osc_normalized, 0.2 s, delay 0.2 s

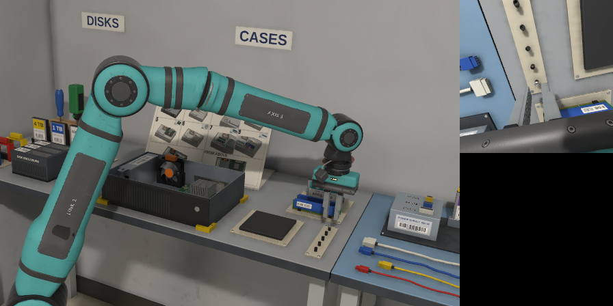R 264 -726 855, 0 0 -100, 37 93 0, 18. Base. Camera -974 -509 1430, 94 5 -32, 6 -100 5

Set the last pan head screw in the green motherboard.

[0.002, 0.000, 0.000, 0.005, 0.001, 0.001, 0.68, 0.000, 0.000, 0.000]
